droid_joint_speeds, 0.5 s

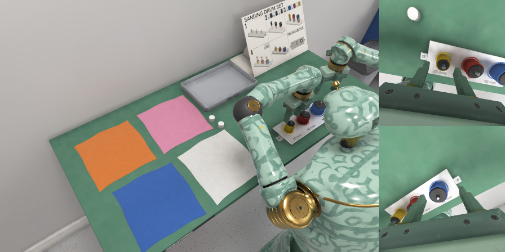R joints 139 75 -95 121 -120 134 -161, 441 -345 115, -1 1 -100, -34 -94 0, 72. L joints 134 -8 -91 87 146 -105 128, 425 -123 96, 0 -1 -100, 0 -100 1, 53. Torso joints 130. Base. Camera 27 675 958, 53 -38 -76, -58 -82 0

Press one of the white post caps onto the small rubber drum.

[0.01, 0.00, 0.00, 0.00, 0.00, 0.01, -0.01, 0.34, -0.13, 0.38, -0.01, -0.03, -0.03, -0.20, -0.29, 0.56, -0.002, 0.000, 0.000, 0.000]
